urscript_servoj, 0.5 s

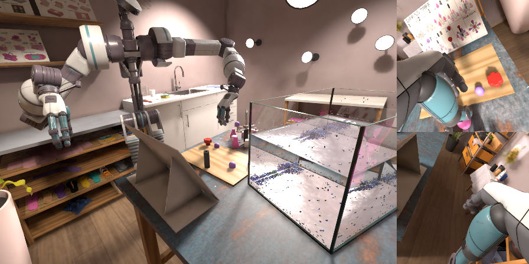R joints -2 45 14 141 39 -87 26, 448 -362 253, 0 0 -100, 100 0 0, 119, tips 21 -14 152, 30 130 154, 6 130 155. L joints 77 91 -97 120 107 -35 -54, 418 401 154, 0 0 -100, -45 89 0, 32, tips 21 -32 153, 30 -84 155, 6 -85 154. Torso joints 550. Camera 1262 -199 470, -84 42 -34, 47 88 -7
servoj([-0.0336, 0.7774, 0.2470, 2.4562, 0.6735, -1.5239, 0.4480]) # right
rq_move(0) # right
set_thumb([0.021, -0.014, 0.152]) # right
set_index([0.030, 0.130, 0.154]) # right
set_middle([0.006, 0.130, 0.155]) # right
servoj([1.3414, 1.5949, -1.7002, 2.0881, 1.8672, -0.6033, -0.9467]) # left
rq_move(186) # left
set_thumb([0.021, -0.032, 0.153]) # left
set_index([0.030, -0.084, 0.155]) # left
set_middle([0.006, -0.085, 0.154]) # left
set_torso([0.550])

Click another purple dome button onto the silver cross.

servoj([-0.0473, 0.7717, 0.2364, 2.4466, 0.6641, -1.5173, 0.4432]) # right
servoj([1.3262, 1.4112, -1.8501, 2.0652, 1.5357, -0.4074, -0.5911]) # left
rq_move(161) # left
set_thumb([0.021, -0.025, 0.153]) # left
set_index([0.030, -0.090, 0.155]) # left
set_middle([0.006, -0.090, 0.155]) # left
set_torso([0.555])
